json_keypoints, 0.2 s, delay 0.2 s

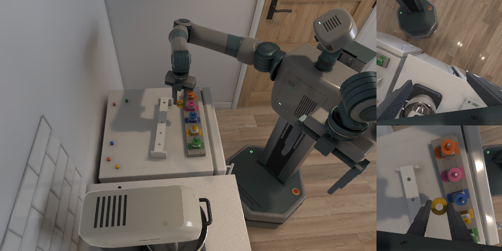R 450 -391 993, 0 0 -100, -53 85 -1, 37. L 538 234 1351, 0 0 -100, 0 100 0, 128. Base. Camera 993 278 1940, -41 -45 -79, -77 64 3
{"right": {"points": [449.4, -390.8, 1112.8, 464.8, -415.7, 993.0, 434.7, -367.0, 992.7]}, "left": {"points": [538.2, 233.5, 1471.1, 537.9, 307.8, 1351.2, 538.0, 159.8, 1350.9]}, "base": [0.0, 0.0, 0.000]}

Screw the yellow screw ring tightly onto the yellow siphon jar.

{"right": {"points": [453.2, -289.1, 1095.2, 472.6, -302.8, 975.1, 433.9, -274.5, 975.2]}, "left": {"points": [538.2, 234.0, 1470.9, 538.1, 308.1, 1351.0, 538.2, 160.1, 1350.9]}, "base": [-0.1, 0.1, 0.000]}
